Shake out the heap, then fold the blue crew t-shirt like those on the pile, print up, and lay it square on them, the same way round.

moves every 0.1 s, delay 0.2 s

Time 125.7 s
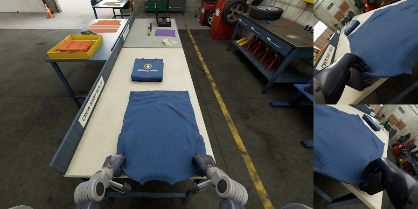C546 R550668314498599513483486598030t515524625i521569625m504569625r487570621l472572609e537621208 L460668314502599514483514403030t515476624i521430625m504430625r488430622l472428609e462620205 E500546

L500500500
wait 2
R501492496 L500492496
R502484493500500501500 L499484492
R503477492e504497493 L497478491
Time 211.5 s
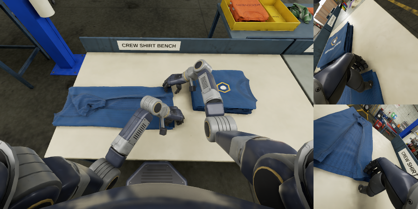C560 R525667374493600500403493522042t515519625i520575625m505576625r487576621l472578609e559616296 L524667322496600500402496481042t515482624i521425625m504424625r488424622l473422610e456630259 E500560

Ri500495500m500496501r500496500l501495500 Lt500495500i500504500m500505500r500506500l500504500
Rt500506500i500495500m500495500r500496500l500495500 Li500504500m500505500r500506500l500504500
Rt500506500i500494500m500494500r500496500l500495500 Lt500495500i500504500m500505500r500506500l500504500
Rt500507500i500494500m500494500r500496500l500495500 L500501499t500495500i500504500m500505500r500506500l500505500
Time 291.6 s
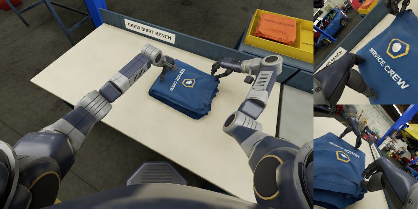C560 R581639381473594519428467562007t515535624i521557626m504558625r488557622l472558610e575612295 L518645389501600502440502420096t515512623i521394624m504394625r487393621l473399604e448601310 E500560

R483517504497500497500t501515494i500491497m500495498 L501509498500498500500
R486515503497500498500t500497501i500501501m500501501 L500508498
R490511502498500498500t500497501i500501501m500501501 L500506498500499500500
R494505501t500499501i499499500r500494500l501495500 Lt501500500
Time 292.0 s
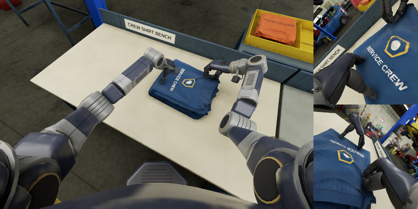C560 R573646384477596513427474563000t516543622i521553624m504554624r488556622l472558610e572613295 L519650389500600501442501418096t515512623i521395624m504394625r487393621l473399604e450602310 E500560

Rt501507498i500495498m500498499l501494500 L499503498499500500500t501500500
R499500499t501506498i500496498
Rt500503499i500498499r500498500 Lt502500500
Rt501500500i500499500
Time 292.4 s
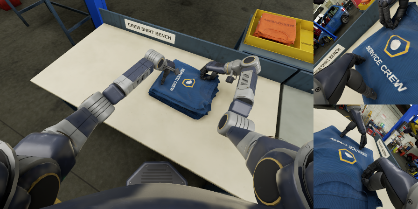C560 R571650385479597511427477564000t515542623i521553625m504555625r488552622l472554610e571613296 L519651389500600501443501418096t514512623i521395624m504393625r487393621l473399604e451602310 E500560

Rt500499501i500499500m500501501
Rt500499501i500499500
Rt500499501r500499500 Lm500501500
Rl500499500 Lt501499500i501499499
Rt500499500
Rm500499500r500499500
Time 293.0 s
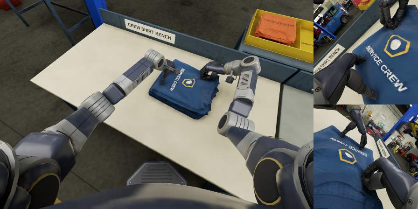C560 R571650385479597512427476564000t515542624i521554625m504554625r487550622l473552610e571613296 L519651389500600501443501418096t515513623i521395624m504393625r487393621l473399604e451602310 E500560

Rt500498500 Lt502498500
Li500496499
Lt501497501m501501501
Lt501497501i500496499
Rt500499501 Lt501496501
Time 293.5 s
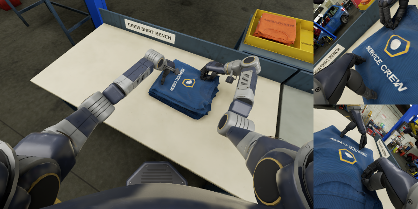C560 R571650385479597512427476564000t515541623i521553625m504554625r487549622l473551610e571613296 L519651389500600501443501418096t516512622i521396625m504393625r487393621l473399604e451602310 E500560

hold
R500500499
R501501499 L499503498i500499500
R502502499r500499500l500499500 Lt500498500m500502501
R503503498 L498504498498500500500i499500500
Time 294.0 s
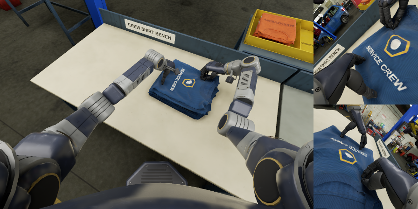C560 R571650385479597512427476564000t515541624i521553625m504554625r487549622l473551610e571613296 L519651389500600501443501418096t516510623i521394624m504393625r487393621l473399604e451602310 E500560

R504503498 L497504499i500501500
R505503498 L497504499t499499500
R506503498 L497504500
R506503498 L496504500m499503500
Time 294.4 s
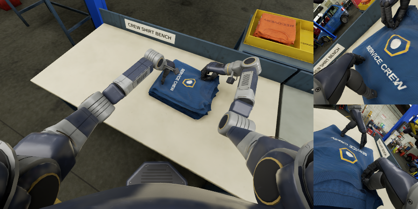C560 R572651385479597512427476564000t515542624i521554625m504554625r487549622l473550610e572613296 L519651389501600500443501418096t516509623i521393624m504393625r487393621l472398604e451602310 E500560

R507502498 L496504500
R508502498 L495504500
R508503497 L495504500
R508503497 L495504500t498499501m498502501
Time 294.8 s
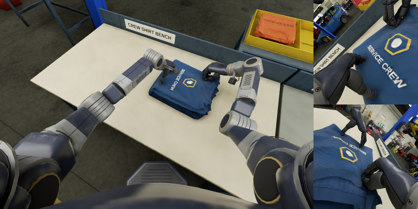C560 R574651384479597512427476564000t516543623i521554625m504554625r487549622l473550610e573612297 L519651390501600501443501418096t517509623i521394624m505393625r487393621l472398604e451602310 E500560

R508503497 L495504500
R508503498 L495504501t497499500i500501500
R506502498 L495504501t497499500e498497503
hold
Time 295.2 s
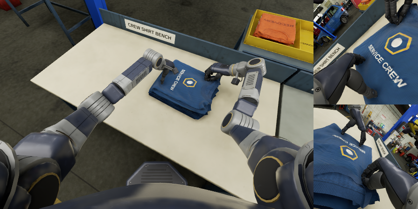C560 R577651384478597512427476563000t516544623i521555625m504555625r487549622l473550610e574612297 L518651390501600500443501418096t517509623i521394624m505394625r487393621l472398604e450602310 E500560

R502503499 L495504500t497498500m497502500
Lt496498500i500500501
Lt496499500m497501501
Lt496499500
